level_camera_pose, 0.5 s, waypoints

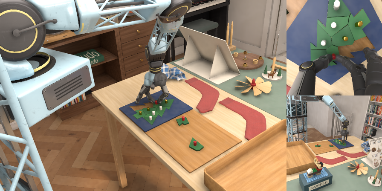R -8 816 1284, -5 100 3, -97 -5 25, 6, tips 0 -17 175, 30 97 176, 0 13 178, -30 94 176. Camera 861, -5 52 85, 100 9 0
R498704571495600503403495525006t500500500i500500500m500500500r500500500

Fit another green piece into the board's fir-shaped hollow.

R498704571493600501403493525000t500526487m500461476
